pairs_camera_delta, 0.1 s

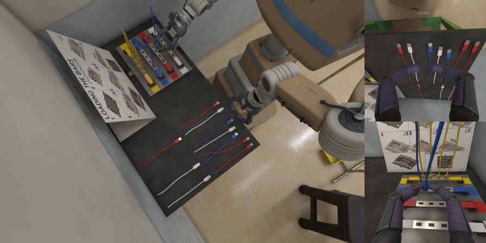R -101 -323 854, -71 66 24, -61 -75 28, 7, tips 0 -11 145, 0 13 146. L 214 -31 803, -24 30 92, 57 82 -12, 19, tips 0 18 130, 0 -18 131. Base. Camera 860, 0 -25 -97

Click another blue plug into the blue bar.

R: position x=-28 y=+9 z=+24 rotation rx=+5.1 ry=-1.2 rz=+3.4 grip=-7 thumb thumb_x=+0 thumb_y=+25 thumb_z=-14 index index_x=+0 index_y=-36 index_z=-23 | L: position x=+7 y=+15 z=+35 rotation rx=-3.7 ry=+1.7 rz=-4.0 grip=-1 thumb thumb_x=+0 thumb_y=+0 thumb_z=+0 index index_x=+0 index_y=+0 index_z=+0 | base forward=+0 left=+0 turn_left=+0.0
